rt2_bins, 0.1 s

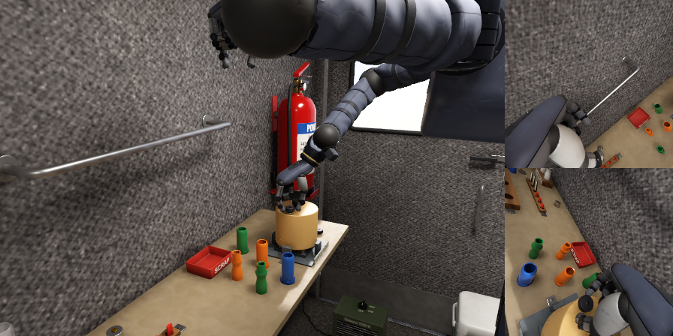R 457 16 916, -1 0 -100, 73 68 -1, 17, tips 16 25 124, 15 69 125, 6 43 65, -9 40 59, -22 41 53. L 427 280 1314, 0 0 -100, -100 0 0, 29, tips 15 -17 125, 15 -77 126, 6 -44 74, -10 -40 66, -21 -39 60. Base. Camera -20 852 1305, 57 -78 -27, -81 -58 -2

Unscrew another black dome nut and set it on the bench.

0 128 128 128 128 128 86 211 128 128 128 128 128 128 128 128 128 129 129 129 128 128 128 128 128 128 128 128 128 178 128 128 128 128 128 128 128 128 128 128 128 128 128 128 128 128 128 128
